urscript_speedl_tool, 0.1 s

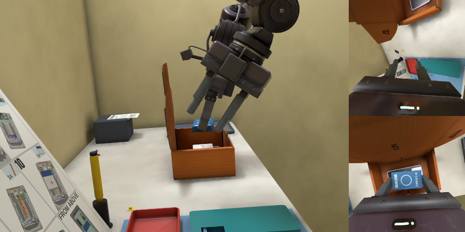R 59 175 815, -34 94 5, 15 0 99, 79. L 48 118 590, -59 81 2, 75 55 -36, 48. Base. Camera 278, -2 19 98, 100 8 0

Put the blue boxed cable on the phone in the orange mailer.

speedl(in_tool([0.005, -0.120, 0.008, 0.13, 0.01, -0.44]), a=5) # right
rq_move(82) # right
speedl(in_tool([-0.005, 0.001, 0.002, 0.00, 0.00, 0.00]), a=5) # left
rq_move(143) # left
set_base([0.000, 0.000, 0.00])
